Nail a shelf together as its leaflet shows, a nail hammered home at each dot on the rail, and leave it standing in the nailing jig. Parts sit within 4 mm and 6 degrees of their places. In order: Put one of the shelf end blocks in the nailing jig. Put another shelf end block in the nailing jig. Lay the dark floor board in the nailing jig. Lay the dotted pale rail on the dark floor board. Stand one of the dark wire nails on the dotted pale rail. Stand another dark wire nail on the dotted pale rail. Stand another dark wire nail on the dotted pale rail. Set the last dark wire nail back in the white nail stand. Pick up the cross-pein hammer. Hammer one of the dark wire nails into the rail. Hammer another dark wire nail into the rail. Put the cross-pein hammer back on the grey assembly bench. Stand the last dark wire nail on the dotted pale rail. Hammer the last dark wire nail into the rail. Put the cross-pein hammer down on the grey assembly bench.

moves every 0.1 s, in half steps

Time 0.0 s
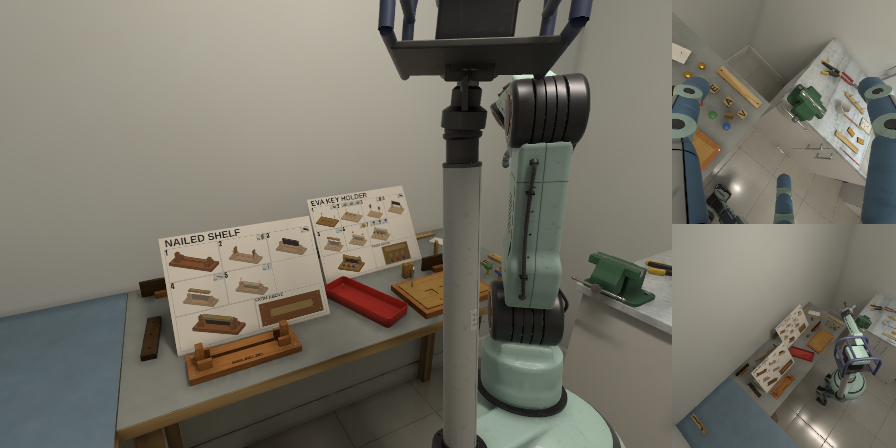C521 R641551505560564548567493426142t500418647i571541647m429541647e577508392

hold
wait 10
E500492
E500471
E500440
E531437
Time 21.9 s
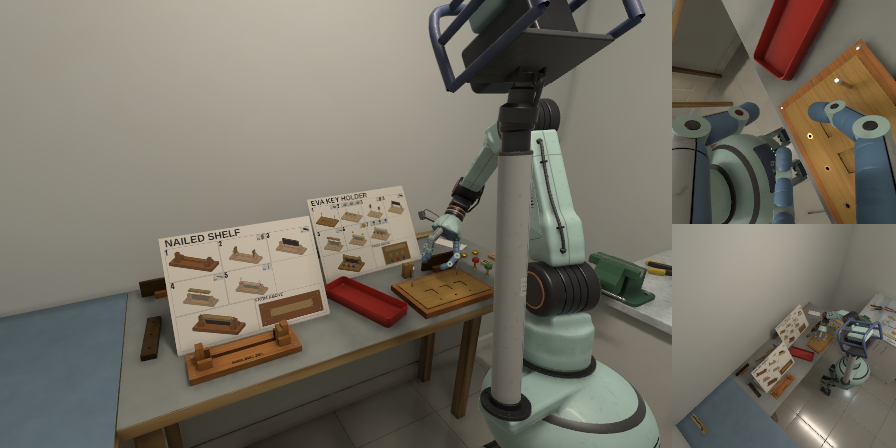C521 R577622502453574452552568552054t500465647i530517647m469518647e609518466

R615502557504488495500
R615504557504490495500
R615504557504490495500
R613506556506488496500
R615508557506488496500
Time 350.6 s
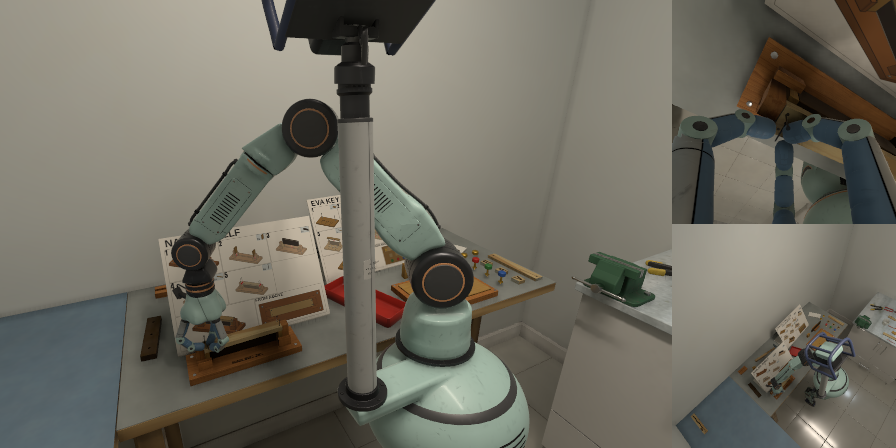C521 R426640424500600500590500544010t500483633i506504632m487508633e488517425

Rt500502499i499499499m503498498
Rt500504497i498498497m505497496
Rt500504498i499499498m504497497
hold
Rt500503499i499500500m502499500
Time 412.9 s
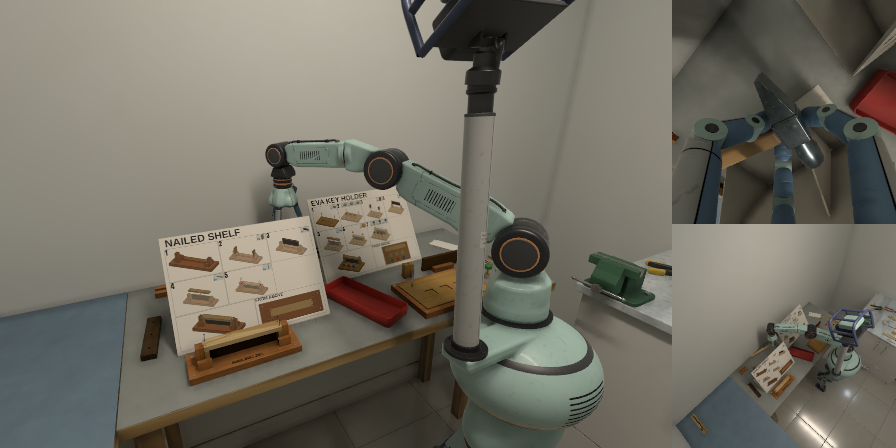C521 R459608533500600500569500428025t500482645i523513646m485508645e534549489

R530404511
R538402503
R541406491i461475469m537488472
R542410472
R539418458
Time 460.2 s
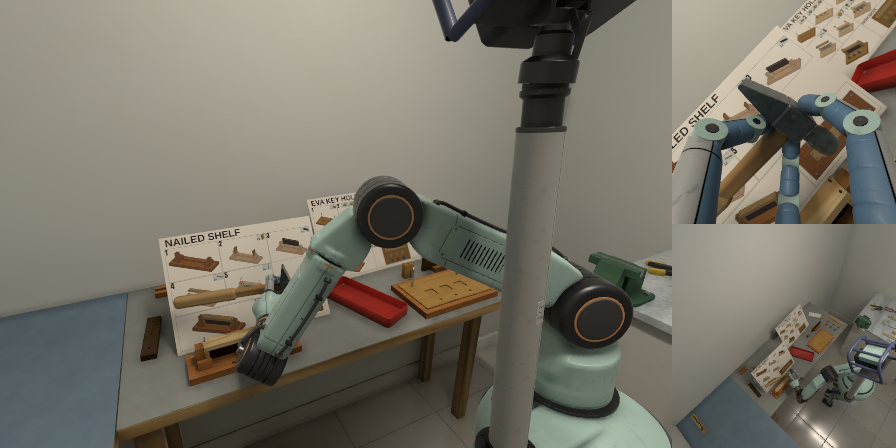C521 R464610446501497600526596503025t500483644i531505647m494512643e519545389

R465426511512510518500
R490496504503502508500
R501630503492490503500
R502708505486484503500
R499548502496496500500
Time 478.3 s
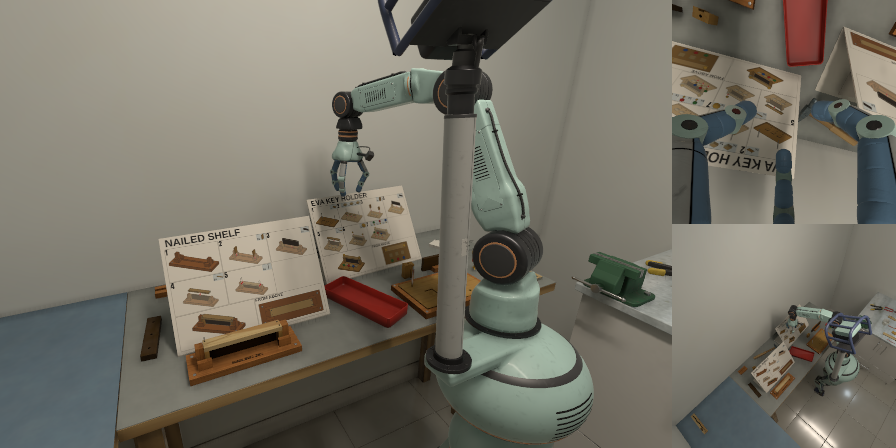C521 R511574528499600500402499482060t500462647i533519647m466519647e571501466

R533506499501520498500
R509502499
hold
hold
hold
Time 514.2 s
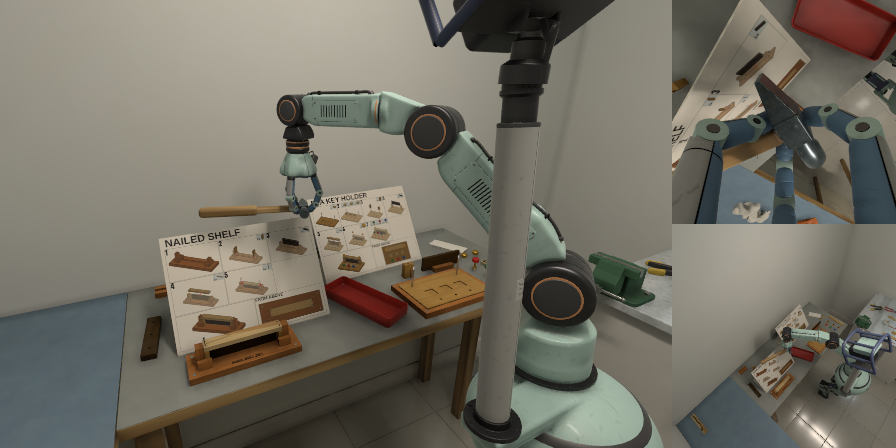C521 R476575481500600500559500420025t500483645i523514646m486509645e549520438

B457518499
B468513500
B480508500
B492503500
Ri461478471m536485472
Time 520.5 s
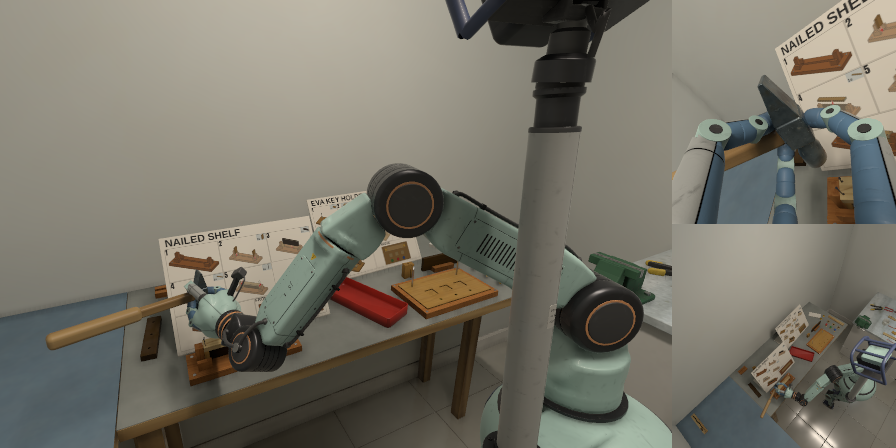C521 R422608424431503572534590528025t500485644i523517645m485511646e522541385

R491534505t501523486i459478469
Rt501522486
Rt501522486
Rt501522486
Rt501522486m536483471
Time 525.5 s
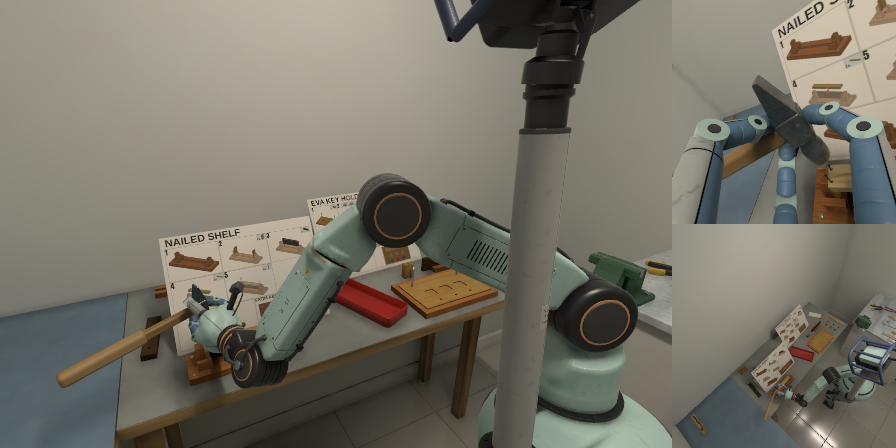C521 R423605421432500573537586534025t500484644i525513646m487511645e521543384

R508380492508508508500
R499546502496496498500
R491700511485486489500
R495646507490490494500
R502414496507506505500
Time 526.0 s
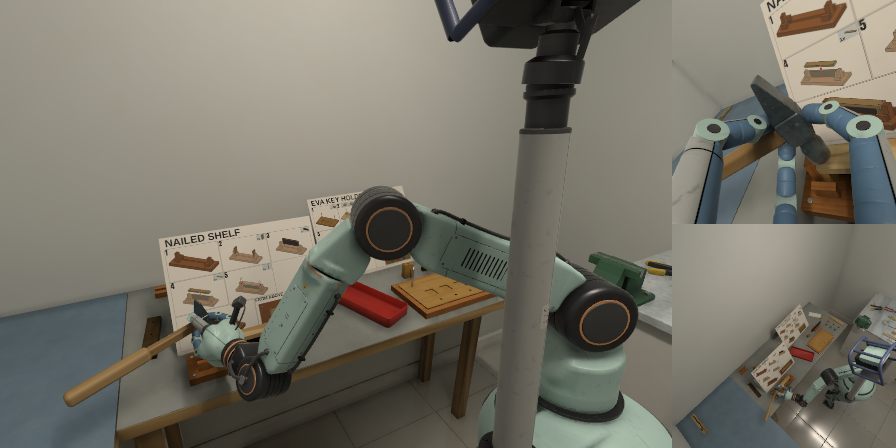C521 R423620422430505571539586532025t500484644i526513646m487511645e519548385

R503334499
R494442515496498500500
R486548524490492494500
R486538514
R497506501
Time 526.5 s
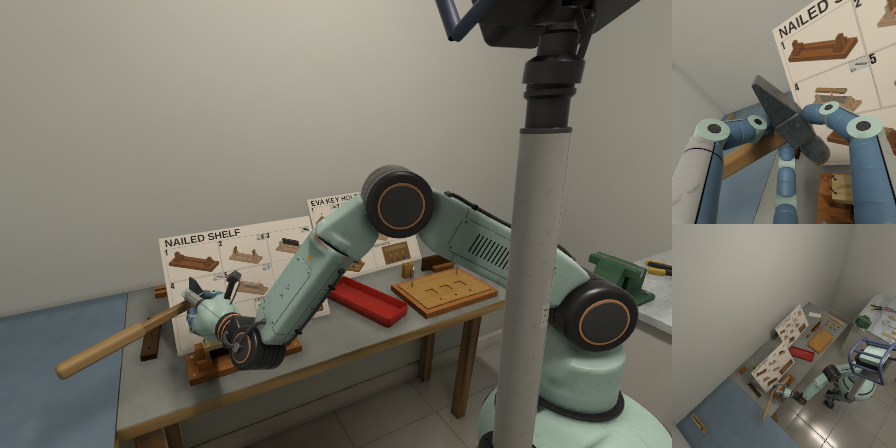C521 R421609425429506570539587531025t500484644i526513646m488511645e523540387

Rt500527483i459479471m532477470
hold
R499500502
hold
hold
hold
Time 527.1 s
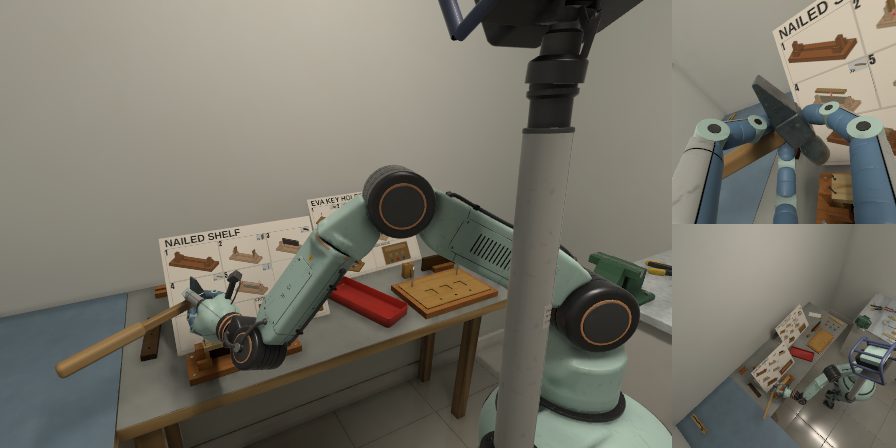C521 R421609425429506570539587531025t500484644i526513646m487511645e523540387

R508450490501510513500
R514412482503518525500
R511432485501514518500
R504496495500504506500
R497628507491490496500
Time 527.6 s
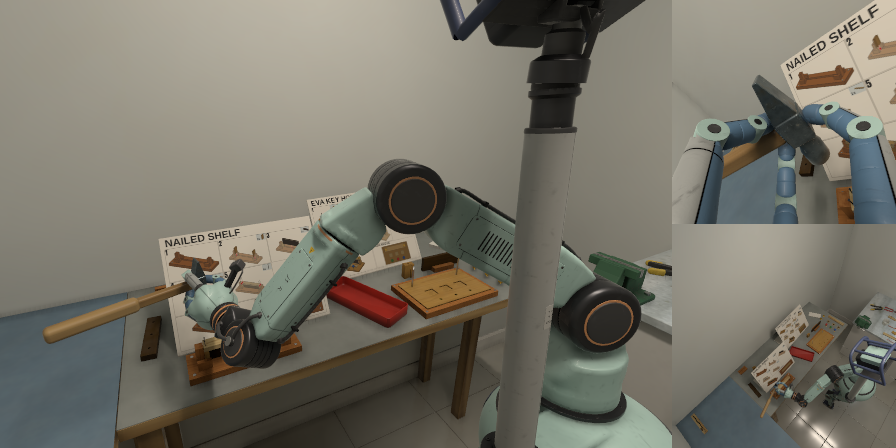C521 R423598422435498576531591529025t500484644i525514646m487511645e524538383

R495710511484484491500
R499542502496498498500
R504330491512512507500
R508326490512512507500i458481471m531477471
R505450498504504502500
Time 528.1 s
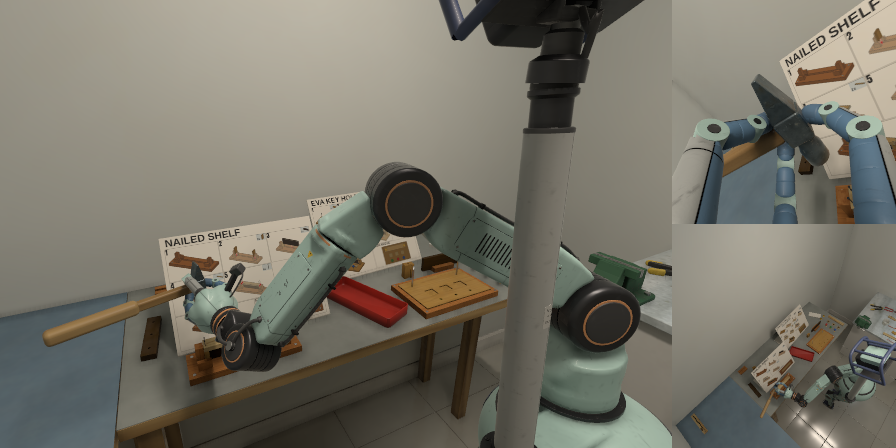C521 R424597422435497576531591529025t500484645i525513646m487510645e525537383

R493630506490490494500
R492710510484484491500
R501546503496498498500
R506334492511512509500i461478472m534478470
R508328490511512509500
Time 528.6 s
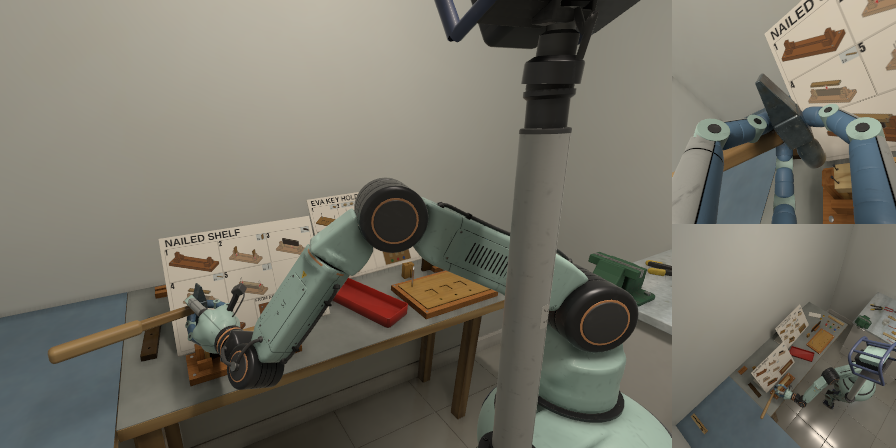C521 R422606423434500575531591528025t500484645i523515646m486509645e522542384

R505450498504504502500
R494628508490490494500
R493710512484484491500
R501542503498498499500
R506334492512512507500t500528481i462477472m534480470
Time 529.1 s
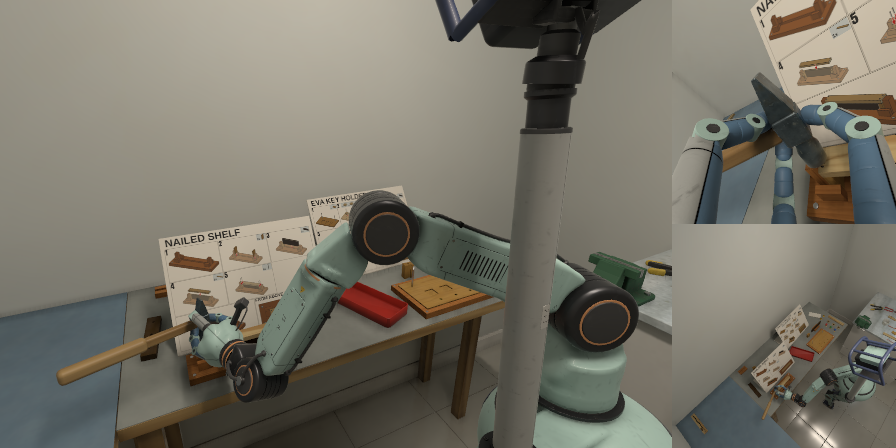C521 R422619424431503573533591527024t500483645i524513646m486509645e519548385

R506326490511512509500
R505454498503504503500
R493628506492490494500
R494710510484484491500
R501544503496498498500
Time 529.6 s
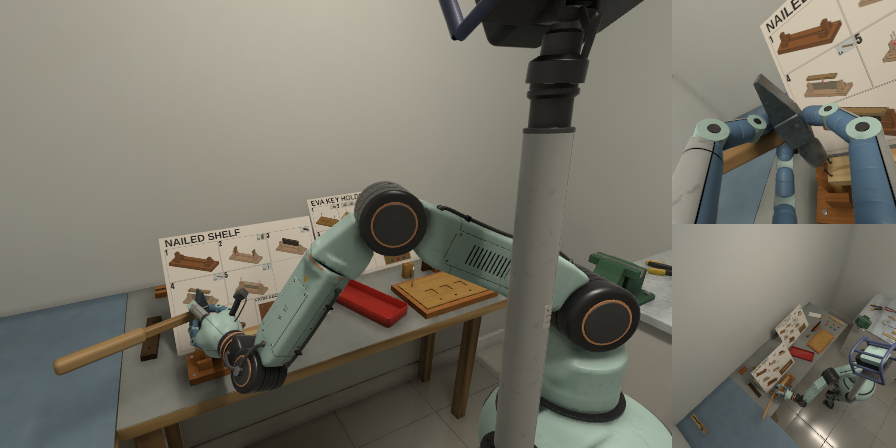C521 R422622424431504572533591526024t500484645i524514646m486509645e518550385

R506330492511512509500
R508324490511512509500m532480472
R505452498502504501500
R492630508490492494500
R491710511484484491500
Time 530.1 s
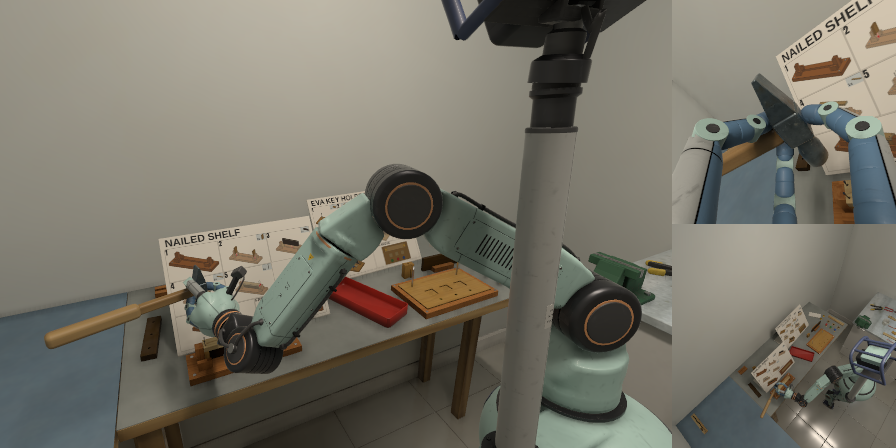C521 R423608423433501574532591527024t500483644i525513646m487509645e522543384

R501548503498496499500
R505340493511510509500
R503382503505504504500
R499526519492494494500
R492572520490492494500
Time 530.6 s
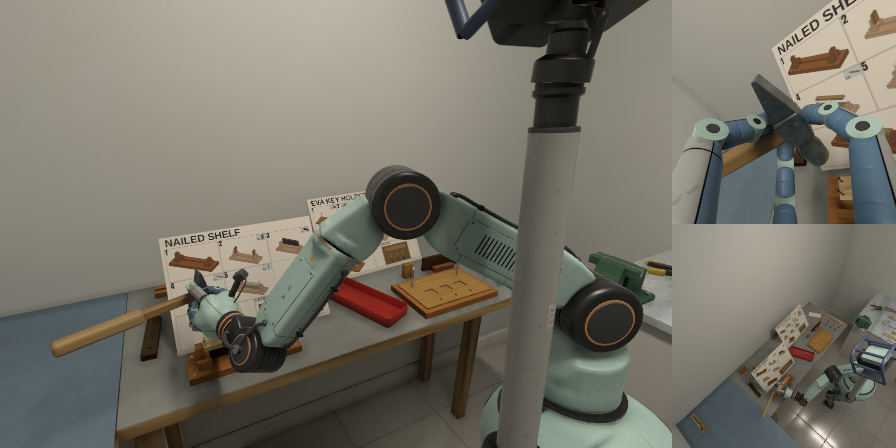C521 R423608425432503573533591527025t500483644i525513646m487509645e522541386

R493528506
R503500499
hold
hold
hold
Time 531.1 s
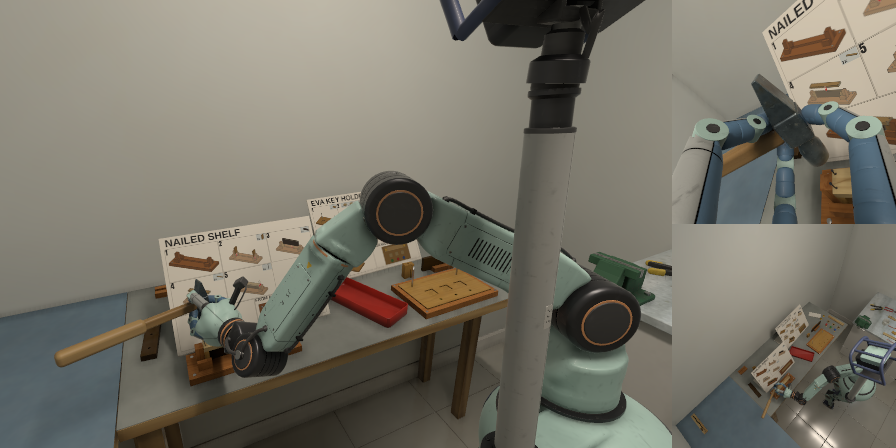C521 R422612426431505572533591525025t500483644i525513646m487509645e522543386

hold
R503496499
hold
hold
R500498500
hold
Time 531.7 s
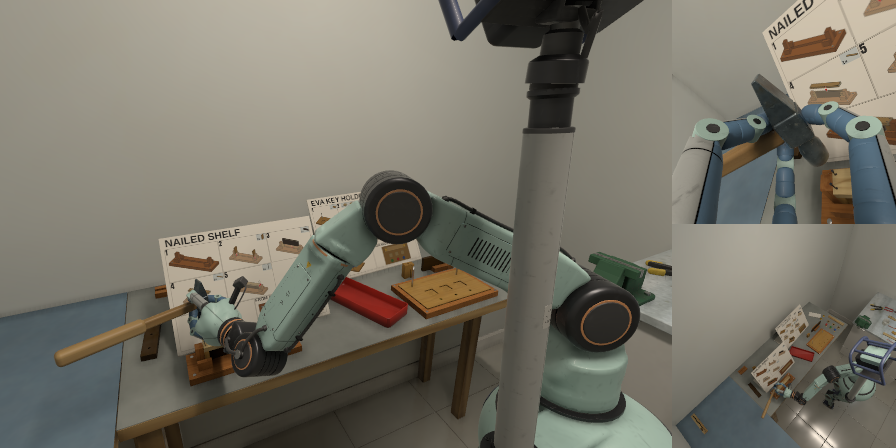C521 R422612426431505572533591525025t500483644i525513646m487509645e522543386

R504470491507504503500
R509420473518510510500
R511414470517510511500
R507456483508506506500
R500558500496496498500
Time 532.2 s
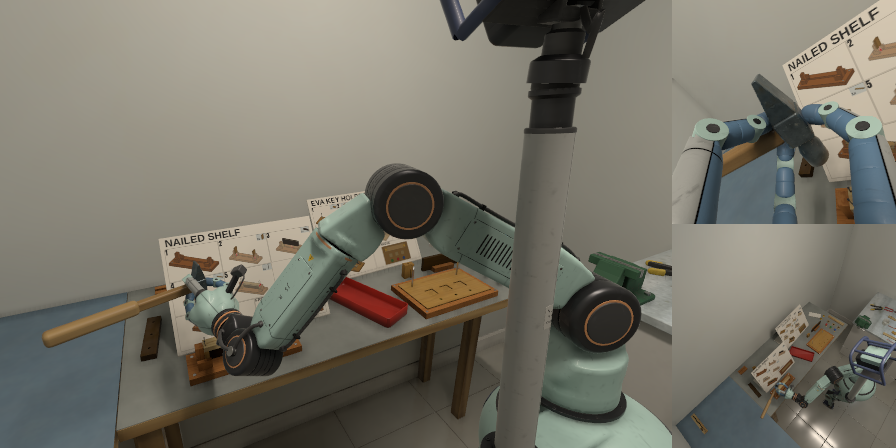C521 R424599421435494576530590532025t500483644i525512646m487509645e524539383

R495696511485484489500
R497648507490490494500
R502420496507506505500
R506310490513514510500
R509378495
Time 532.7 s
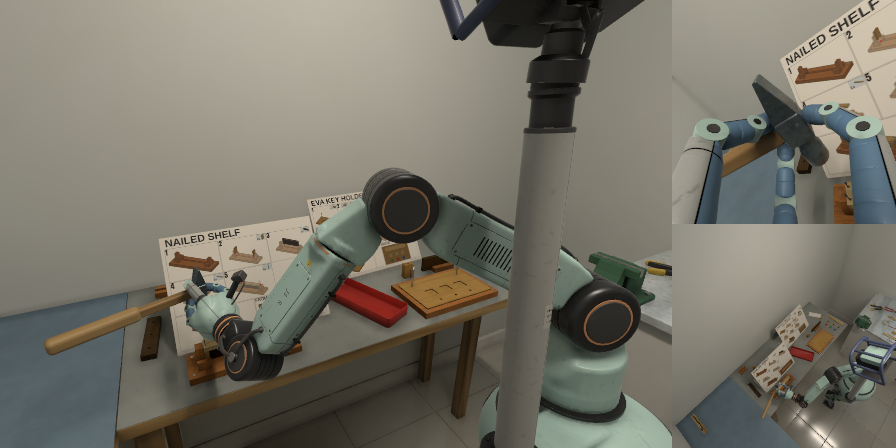C521 R424599421435494576530590533025t500484644i525513646m487510645e523541383

R499544502496498498500
R492698510485486489500
R495646507
R503412497508506506500
R508310490515514511500i459480471m531479473
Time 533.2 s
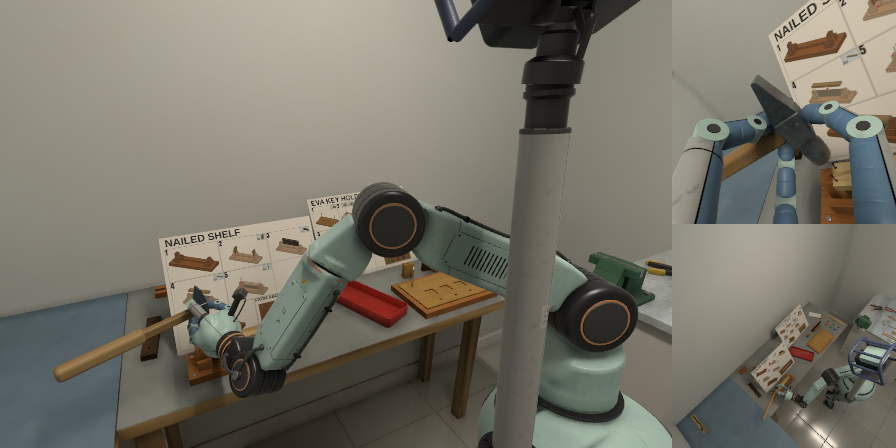C521 R423613422432498574531590531025t500484644i526513646m488511645e520547383

R507380494
R498542504496496498500
R492698510484484491500
R497644507488490493500
R503414497507508505500
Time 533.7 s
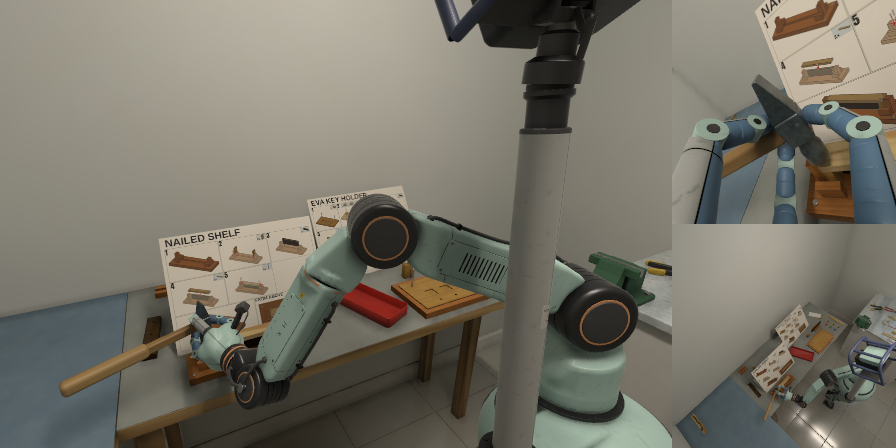C521 R423621422431501572532590529025t500484644i525514646m487510645e518552384

R508310490515514511500
R508374492
R499544502496496498500
R491698511484486491500
R494646508
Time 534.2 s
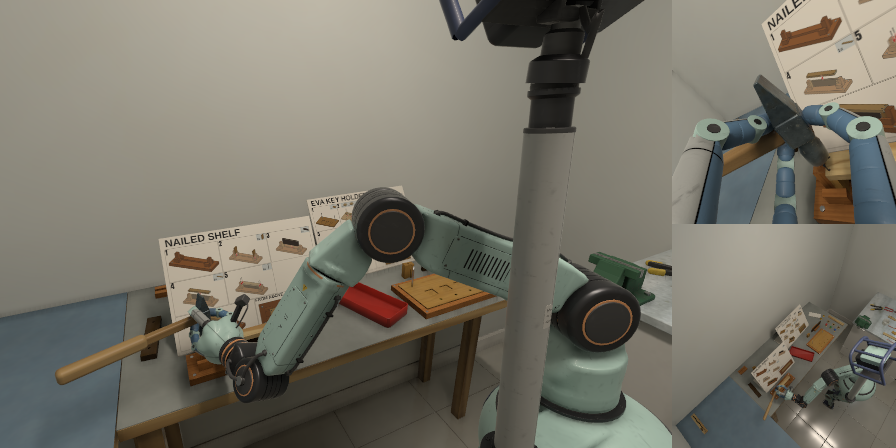C521 R423624422431502572532590529025t500484644i525513646m487510645e519549384

R502414496507506505500
R508310490515514511500
R509382493
R499542502497498497500
R492696510485486489500
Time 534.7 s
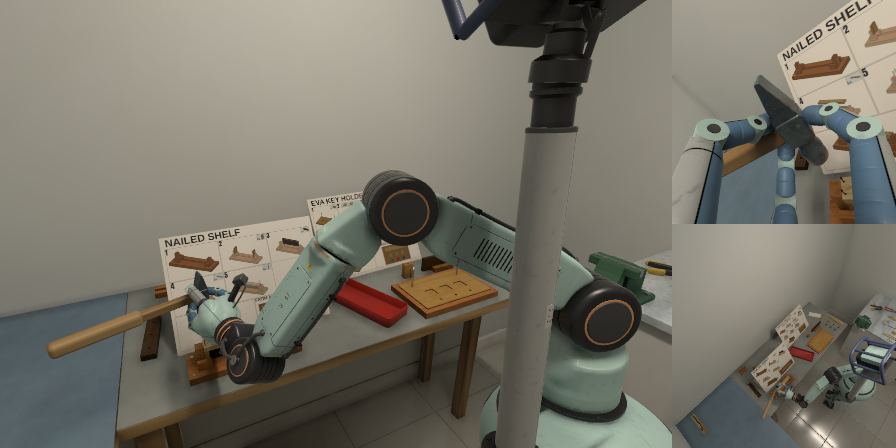C521 R424610422433498574531590531025t500484644i525514646m487511645e522542383

R495648507
R502414496506506507500
R508310490515514511500
R509374495
R498544504496496498500
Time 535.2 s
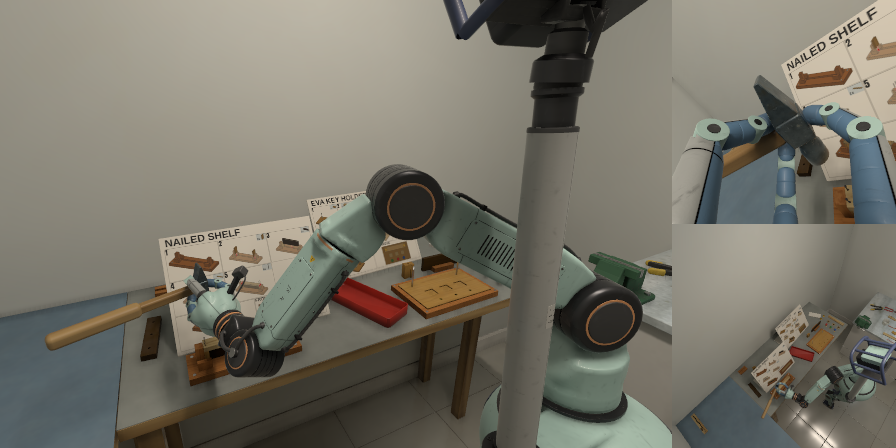C521 R424600421435494575530590533025t500484644i525514646m487511645e523539382

R489696511484486491500
R495644507
R504414495507506505500
R508310490515514511500
R509382495
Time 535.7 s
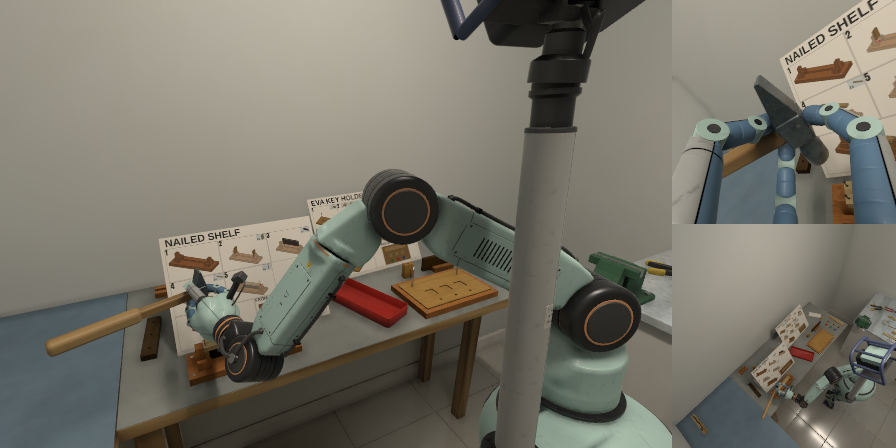C521 R424602421434494575530590533025t500485644i525514646m487511645e522541383

R498546504496496498500
R492698510484484491500
R497648507488490493500
R502412496507508505500
R504338500
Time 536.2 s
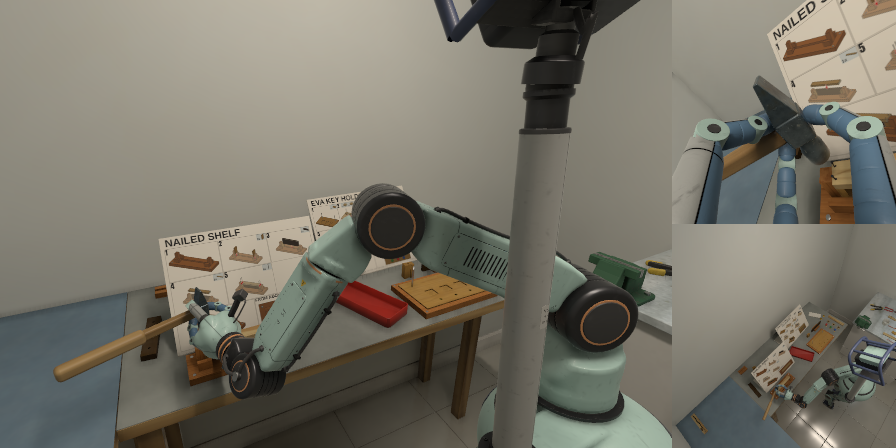C521 R423607422433496574530590531025t500484644i525514646m487511645e519547383

R499454519496498498500t500526484i459479471m532477472
R489554530490490494500
R488546519
hold
R505494498
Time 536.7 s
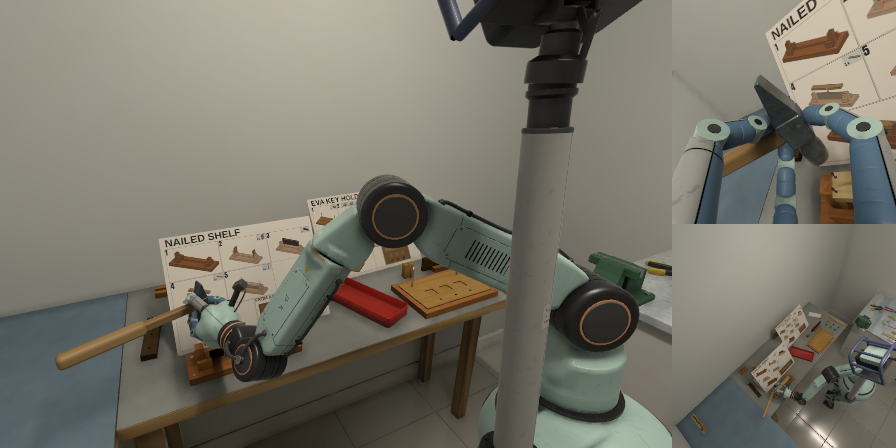C521 R422612426430502572532590529025t500485644i525514646m487511645e521544387

hold
hold
R496446505504508500500
R495400507509516499500
R498420504506512500500
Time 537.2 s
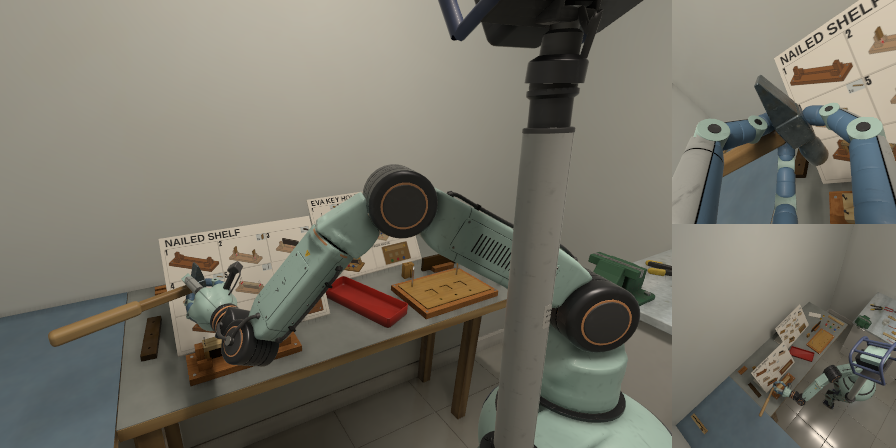C521 R421599427435499576534589530025t500485644i525514646m487511645e523540386

R499494502500502500500
R495630507489490495500
R496710509484484491500
R501548503497496497500m533479471
R503332493512512507500
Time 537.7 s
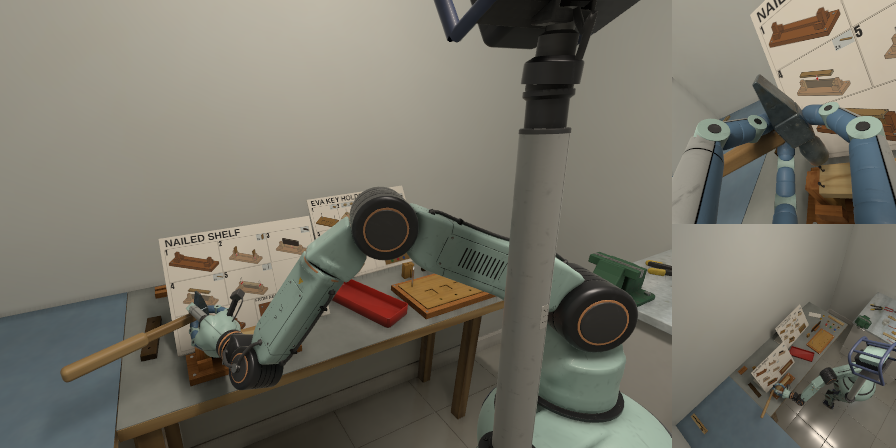C521 R420614428433503574536589528024t500484645i525513646m487510645e519549387

R508326490511514509500i460478472m533478470
R506452496501504503500
R495628507490490494500
R493710512484484491500
R498542504498498499500
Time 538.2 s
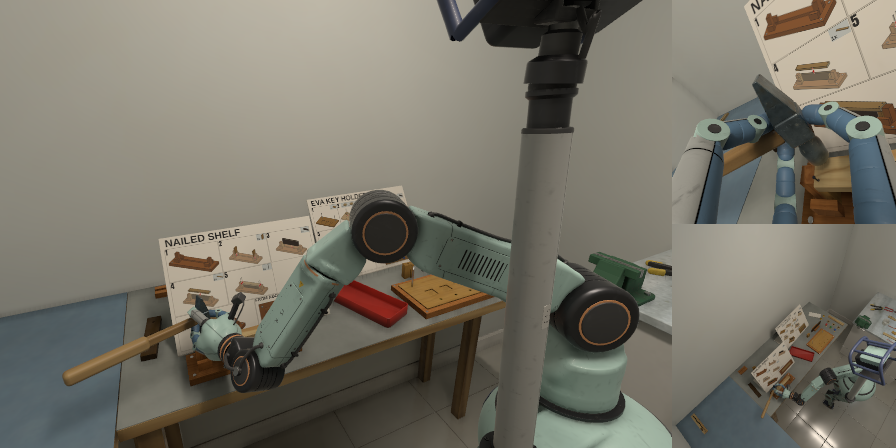C521 R420624428431507572536589526025t500482645i526511646m487508645e518551387

R504330491513512510500
R509328489511512509500
R505454498502504501500
R495626507490490494500
R494710510484484491500
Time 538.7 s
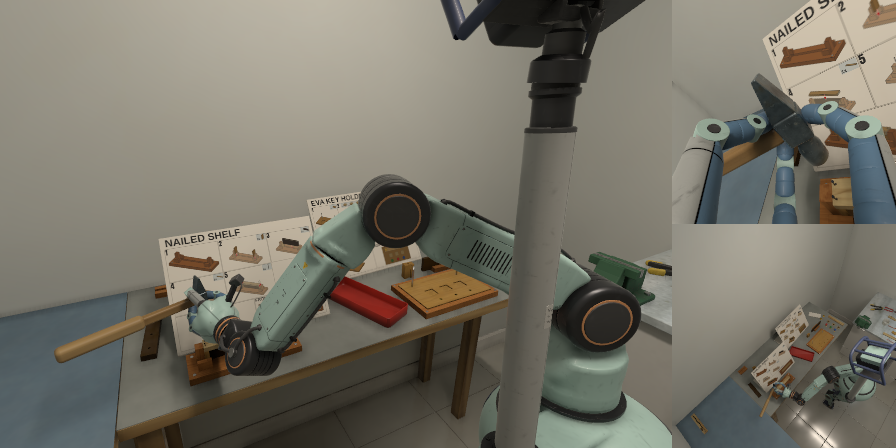C521 R421618428432506573536589527024t500483645i525512646m487510645e521544386

R499542502498498499500
R504328491513512510500
R508328490511512509500
R507456499502504501500
R492628508490490494500
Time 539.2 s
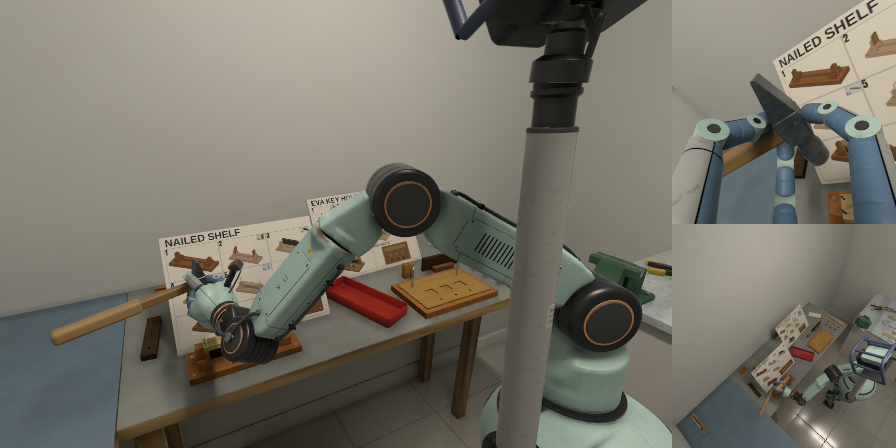C521 R421603427435501576535589529024t500483645i526511646m488509645e524539385

R492710510484484491500
R501546503496498498500t500529482i459480471
R506332492513512510500
R508326490511512509500
R505456498502504501500
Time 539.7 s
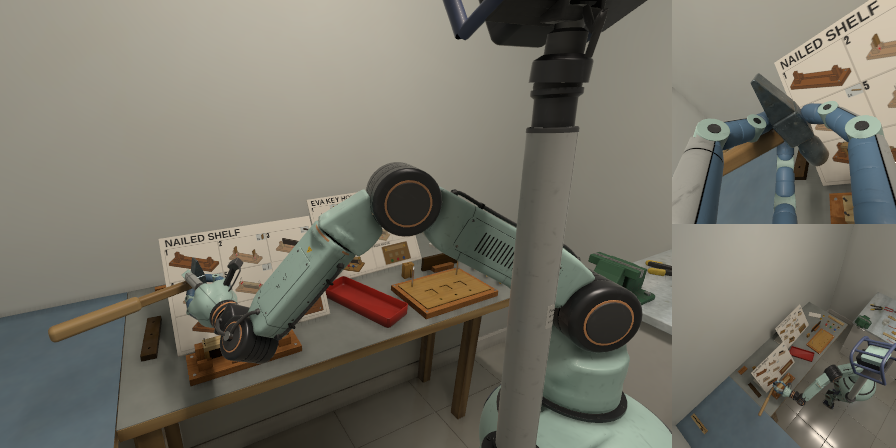C521 R422599427436500577535589529024t500483645i526512646m487509645e524539385

R492628508492490494500
R492710510484484491500
R501550503496496498500
R506332492513512510500
R508328490511512509500
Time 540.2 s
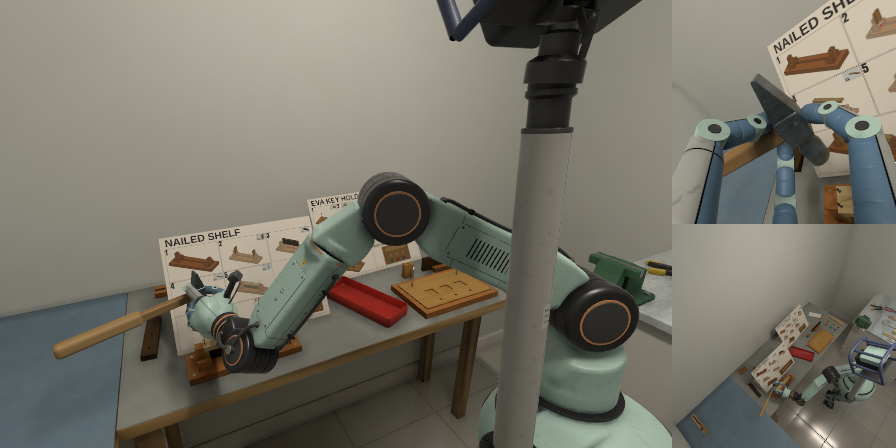C521 R421602427435499576534589530024t500483645i525512646m487509645e521543386

R505454498501504503500
R492626508492492494500
R491710511484484491500
R499548502496496498500
R506328492513512510500
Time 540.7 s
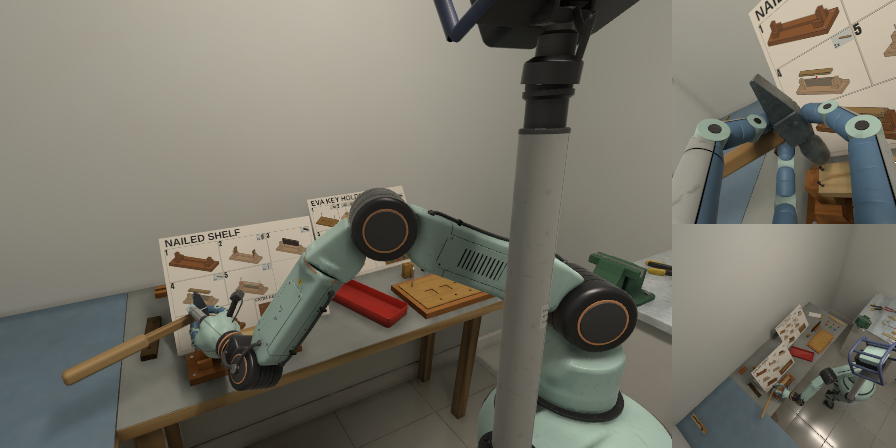C521 R420614428433503574535589528024t500483645i526512646m488510645e518550387

R508328490511512509500t500528481i458482471m531478471
R505456498502504501500
R492628508492490494500
R494712510484484491500
R501546503496498498500
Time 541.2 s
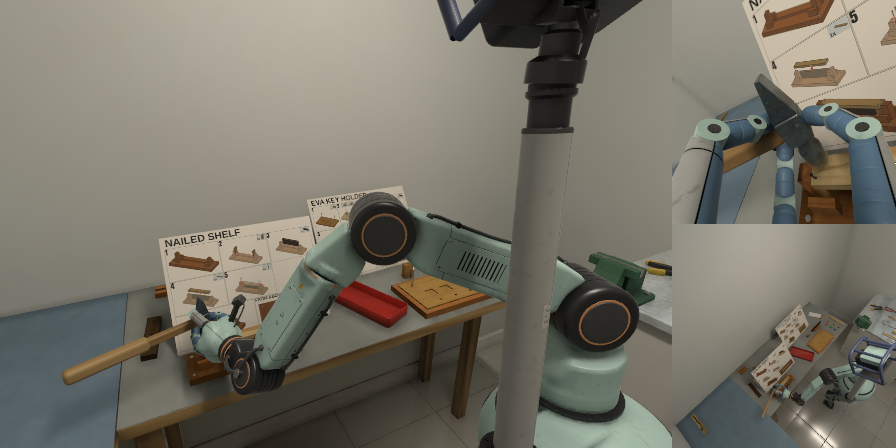C521 R420625428431507572537589526025t500482645i525512646m487508645e517552387

R504334491511512509500i460478471
R507380483505504504500t500528483i461478472
R505522483491492496500m534480470
R496564490492492494500
R494524498
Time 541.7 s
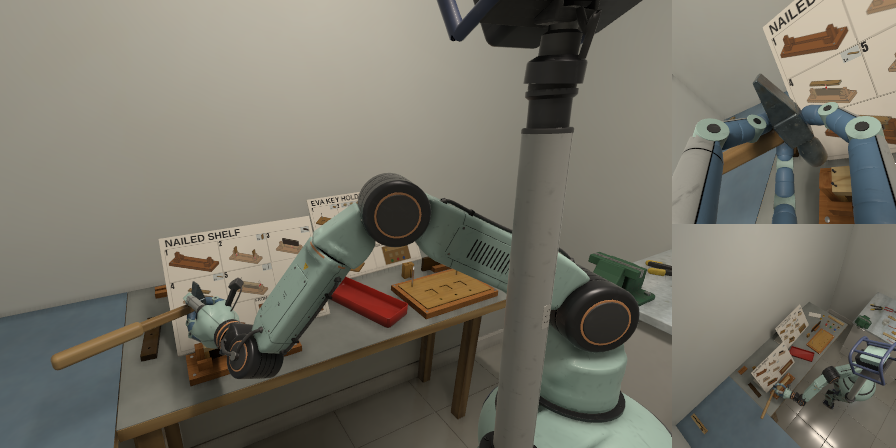C521 R421613425432507573537589526024t500483645i524513646m486509645e521543386

hold
R504498500
hold
hold
hold
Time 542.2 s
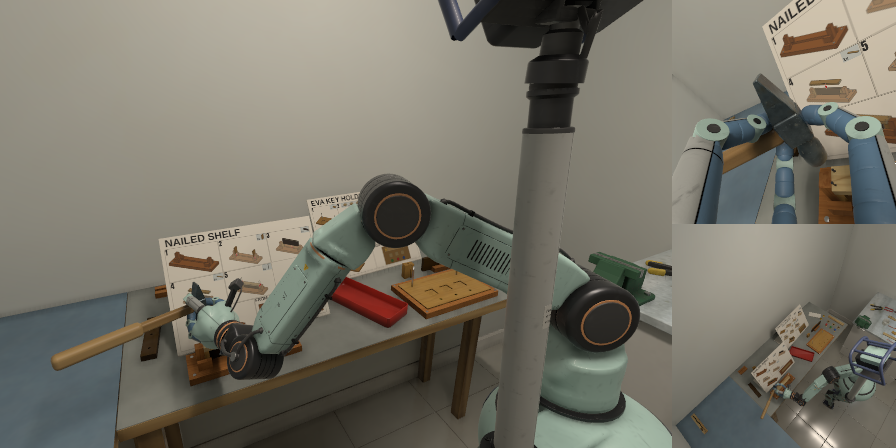C521 R421613425432507573536589526024t500483645i524513646m486509645e521544386

R501498498
hold
hold
hold
R512446486511506509500
R522404474522510514500
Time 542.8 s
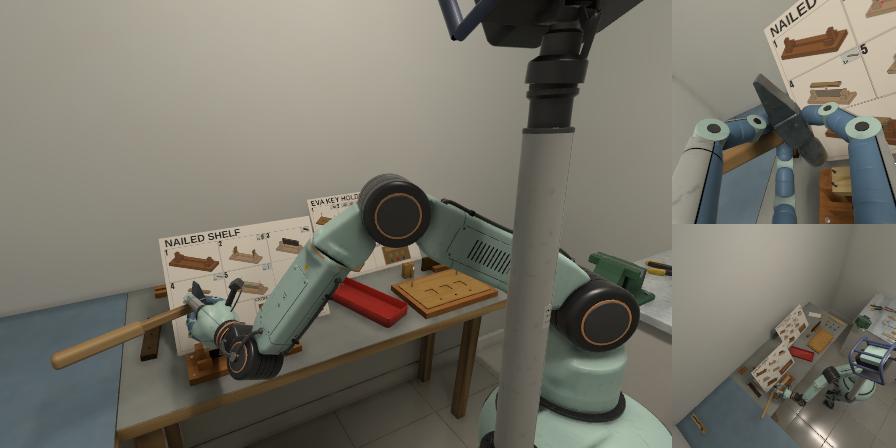C521 R422609424433503574535589529024t500483645i525513646m486509645e522543385

R517424479517508511500
R507494494505502504500
R497626507490490494500
R495706511483484489500
R499548502497496497500
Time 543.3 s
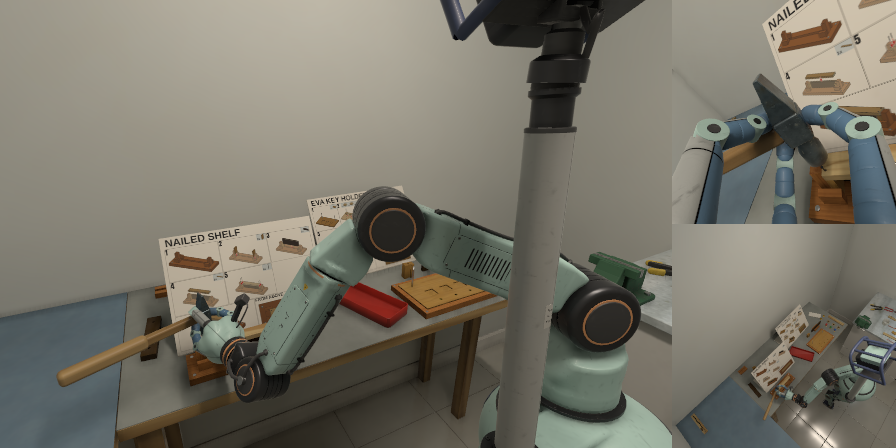C521 R423624422430502572534589530024t500483645i525513646m487509645e517552384

R504330491513512510500
R508326490511512509500
R505454498
R495626507490492494500
R491708511482484490500
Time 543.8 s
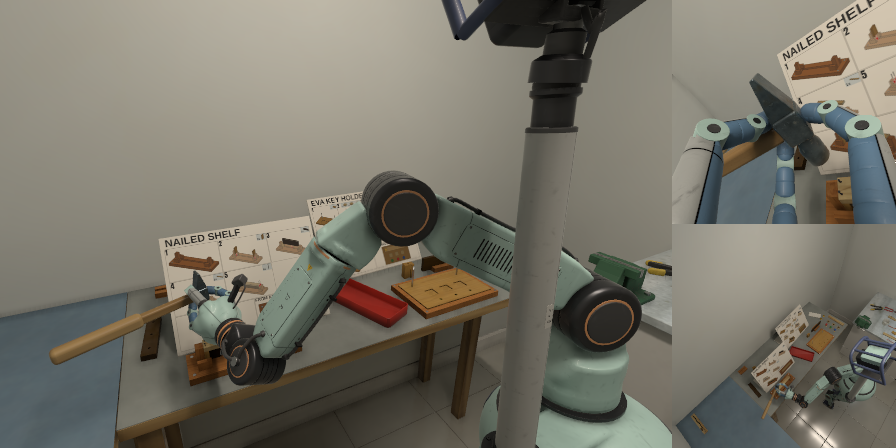C521 R424611421433498574533589532024t500483645i525511646m487509645e520545383

R498546504496496498500
R506334492513512510500
R508332490511512509500t500528482i458481471m531478471
R505458498
R493624506492490494500
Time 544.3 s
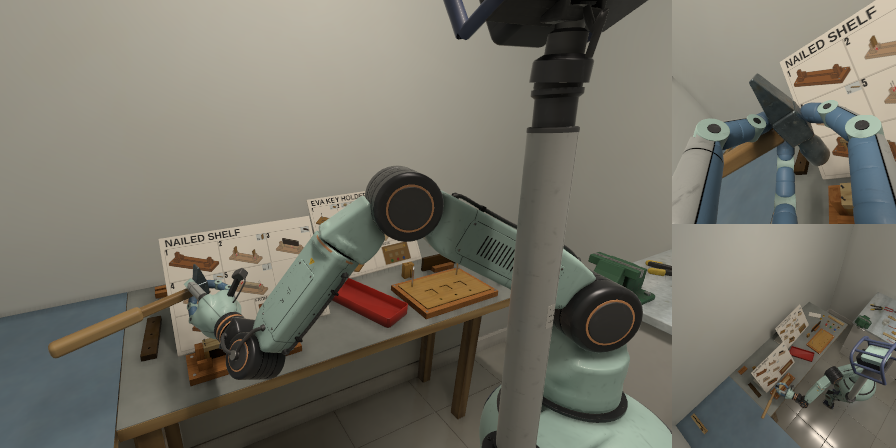C521 R425601421435495576533588534024t500483645i526511646m488509645e523541382

R494706510483484489500
R500542504496496498500
R504330491513512510500
R506332490511512509500
R505456498503504503500i460480472m532479471
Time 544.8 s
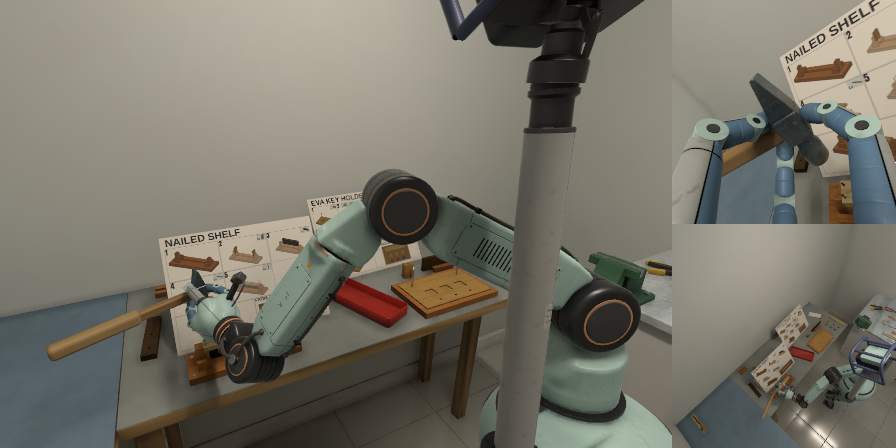C521 R424601421435495576532588534024t500482645i525511646m487509645e523540382

R494624508490492494500
R493708512483484489500
R499540502498496499500
R506334492513512510500
R508330490511512509500
